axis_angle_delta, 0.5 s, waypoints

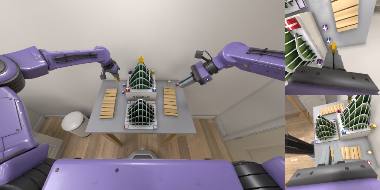R 459 -200 1131, 0 64 -77, 100 0 0, 13. L 630 190 1025, 28 -11 -95, 40 92 1, 7. Base. Head 0 54. Camera 123 1 1501, 58 0 -81, 1 -100 0

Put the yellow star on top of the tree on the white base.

right position: 0.0 0.0 0.0
left position: -12.0 -9.2 8.3; rotation: 0.00 0.01 -1.00 34.9; gripper: 0.6
base: 0.0 0.0 0.0
head: 0.1 -0.1
